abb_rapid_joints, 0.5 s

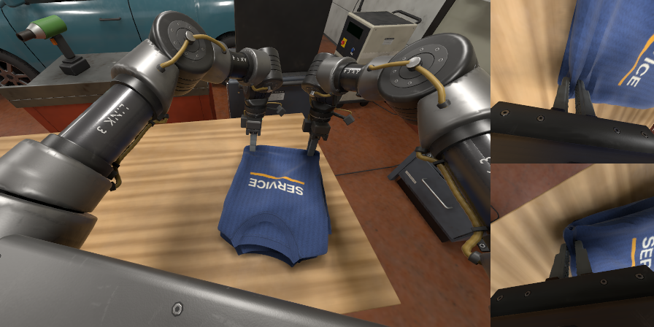R joints 103 -6 -142 51 -64 55 52, 607 -122 71, -27 -2 -96, -96 -9 27, 12. L joints 103 -6 -134 56 -65 49 -113, 587 81 72, -26 -2 -96, -96 -8 27, 12. Torso joints 670. Base. Head 12 52. Camera 125 15 560, 61 13 -78, 20 -98 0
T_ROB_R: MoveAbsJ [103.1,-6.4,-142.1,50.9,-63.9,54.9,51.7], vmax, fine, tool0;
T_ROB_R: g_MoveTo 12.1;
T_ROB_L: MoveAbsJ [103.4,-5.6,-133.7,56.2,-64.5,49.4,-113.0], vmax, fine, tool0;
T_ROB_L: g_MoveTo 11.6;
Set_torso [670.4];
Set_base [0.0,0.0,0.0];
Set_head [11.6,51.5];

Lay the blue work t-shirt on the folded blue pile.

T_ROB_R: MoveAbsJ [104.0,-3.9,-137.8,54.8,-63.6,48.3,53.8], vmax, fine, tool0;
T_ROB_R: g_MoveTo 29.1;
T_ROB_L: MoveAbsJ [104.0,-4.0,-131.3,59.2,-63.8,44.4,-111.0], vmax, fine, tool0;
T_ROB_L: g_MoveTo 29.4;
Set_head [11.5,51.5];
